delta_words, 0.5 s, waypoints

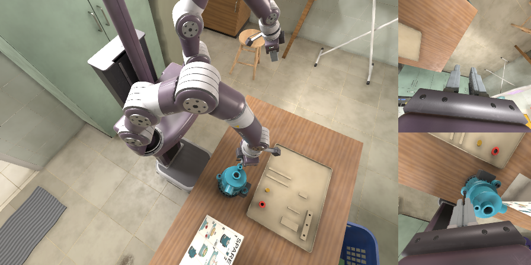R 167 733 233, 0 100 1, 6 1 -100, 5. L 326 583 676, 43 90 9, 14 -16 98, 24. Base. Camera 1004, -3 89 45, 100 3 0

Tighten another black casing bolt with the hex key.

R up 11 away 1 ccw 34 close 5 L right 1 B500500500
